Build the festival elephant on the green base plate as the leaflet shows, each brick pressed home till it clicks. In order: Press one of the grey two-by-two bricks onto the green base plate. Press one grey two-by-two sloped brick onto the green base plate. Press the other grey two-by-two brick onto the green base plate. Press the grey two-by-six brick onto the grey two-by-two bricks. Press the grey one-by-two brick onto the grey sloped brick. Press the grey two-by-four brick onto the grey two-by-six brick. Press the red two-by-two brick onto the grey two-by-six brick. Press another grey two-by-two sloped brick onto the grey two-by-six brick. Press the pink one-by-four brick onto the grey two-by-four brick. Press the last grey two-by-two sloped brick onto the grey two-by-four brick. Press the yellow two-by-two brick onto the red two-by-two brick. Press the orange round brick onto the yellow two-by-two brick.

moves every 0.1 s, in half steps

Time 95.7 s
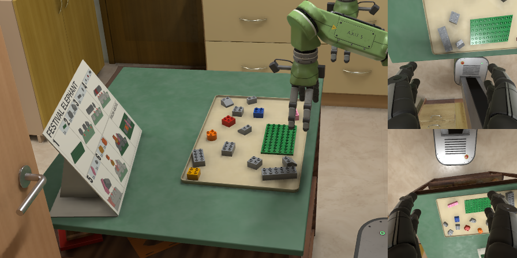C532 R598689649500600500467500406126t518426647i518574647m482574647r482426647e670647667 L559702581500600500533500594126t518574647i518426647m482426647r482574647e633658573

R503500500 L503498500
hold
Re500498500 Le496512501
L502500499
hold
L500498500
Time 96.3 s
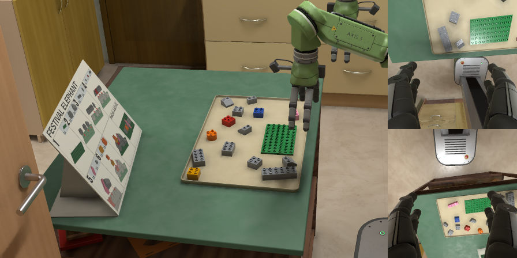C532 R598689649500600500467500406126t518426647i518574647m482574647r482426647e670647667 L559701581500600500533500594126t518574647i518426647m482426647r482574647e633660573

hold
hold
hold
B505500506
B517501519
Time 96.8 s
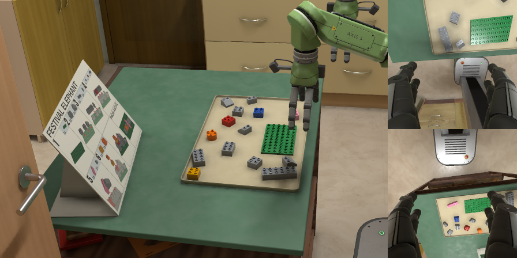C532 R597688648500600500468500405126t518426647i518574647m482574647r482426647e669647668 L559701581500600500532500595126t518574647i518426647m482426647r482574647e632660573

B529503533
B533503538
R484504502 B527502531
B514501516
hold
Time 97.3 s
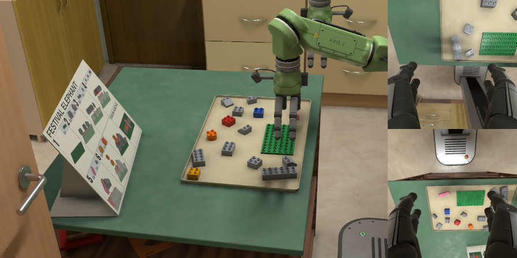C532 R579690644501600500477500403126t518426647i518574647m482574647r482426647e651647670 L547703573501600500523500597126t518574647i518426647m482426647r482574647e624660573

hold
hold
hold
hold
hold
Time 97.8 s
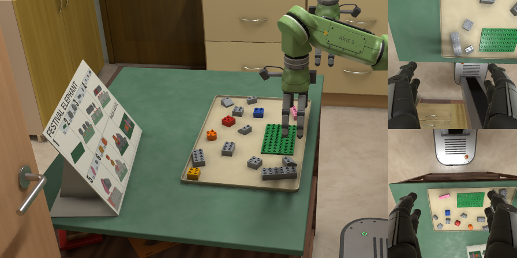C532 R583688644500600500477500403126t518426647i518574647m482574647r482426647e652647670 L551701573500600500523500597126t518574647i518426647m482426647r482574647e625660573

hold
hold
hold
hold
R504504499 L504502499
